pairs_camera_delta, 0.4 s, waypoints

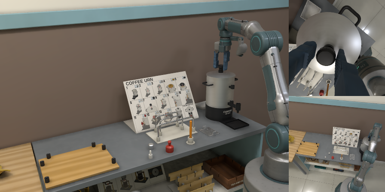R 461 -162 1681, 5 94 33, 72 20 -67, 44. Base. Camera 1550, -4 -94 -33

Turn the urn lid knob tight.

position x=-3 y=+0 z=+2 rotation rx=+0.0 ry=+0.5 rz=+0.3 grip=-40 | base forward=+0 left=-1 turn_left=+0.0
